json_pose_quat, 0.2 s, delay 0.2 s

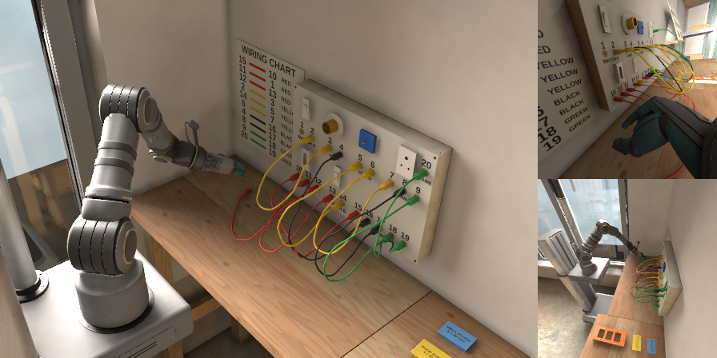R 537 228 145, 78 19 -59, 23 -97 0, 10, tips 12 23 105, 14 56 105, 5 36 62. Base. Camera -215 -812 993, 52 64 -57, 77 -63 0
{"arm": {"position": [0.537, 0.228, 0.145], "rotation": [0.052, -0.886, -0.104, -0.449], "gripper": 0.010, "thumb": [0.012, 0.023, 0.105], "index": [0.014, 0.056, 0.105], "middle": [0.005, 0.036, 0.062]}, "base": [0.000, 0.000, 0.000]}

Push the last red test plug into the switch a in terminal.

{"arm": {"position": [0.542, 0.259, 0.061], "rotation": [0.069, -0.881, -0.139, -0.448], "index": [0.013, 0.055, 0.105]}}
